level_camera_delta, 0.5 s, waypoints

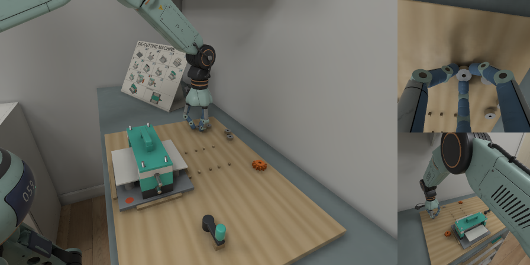R 10 362 700, 0 100 0, 100 0 2, 20, tips 0 -18 147, 16 9 147, -16 9 147. Base. Camera 1237, 1 49 87, 100 -3 0

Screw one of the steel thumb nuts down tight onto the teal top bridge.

R496477483500483500484t500507497i492496495m508495495 B500500500
